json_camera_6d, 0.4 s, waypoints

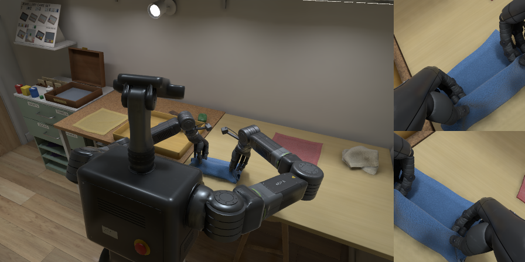R 158 168 1236, -33 91 25, 25 -17 95, 5, tips 16 35 125, 21 54 126, 4 55 125, -13 49 122, -28 51 109. L 24 139 1283, 1 99 11, -53 10 -84, 9, tips 16 -33 125, 21 -58 126, 4 -57 126, -13 -51 122, -27 -52 109. Base. Camera 1602, -1 -84 -54
{"right": {"position": [0.158, 0.168, 1.236], "rotation": [-0.909, -0.380, 0.170, 0.251, -0.174, 0.952], "gripper": 0.005, "thumb": [0.016, 0.035, 0.125], "index": [0.021, 0.054, 0.126], "middle": [0.004, 0.055, 0.125], "ring": [-0.013, 0.049, 0.122], "little": [-0.028, 0.051, 0.109]}, "left": {"position": [0.024, 0.139, 1.283], "rotation": [0.846, 0.050, -0.531, -0.534, 0.102, -0.840], "gripper": 0.009, "thumb": [0.016, -0.033, 0.125], "index": [0.021, -0.058, 0.126], "middle": [0.004, -0.057, 0.126], "ring": [-0.013, -0.051, 0.122], "little": [-0.027, -0.052, 0.109]}, "base": [0.000, 0.000, 0.000]}

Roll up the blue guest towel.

{"right": {"position": [0.164, 0.172, 1.252], "rotation": [-0.912, -0.373, 0.168, 0.255, -0.198, 0.946], "gripper": 0.002, "thumb": [0.015, 0.037, 0.124], "index": [0.021, 0.052, 0.124], "middle": [0.004, 0.055, 0.125], "ring": [-0.013, 0.049, 0.122], "little": [-0.027, 0.051, 0.109]}, "left": {"position": [0.031, 0.143, 1.299], "rotation": [0.844, 0.060, -0.533, -0.536, 0.127, -0.835], "gripper": 0.000, "thumb": [0.015, -0.039, 0.124], "index": [0.021, -0.054, 0.125], "middle": [0.004, -0.056, 0.125], "ring": [-0.013, -0.050, 0.121], "little": [-0.027, -0.052, 0.109]}, "base": [0.000, 0.000, 0.000]}
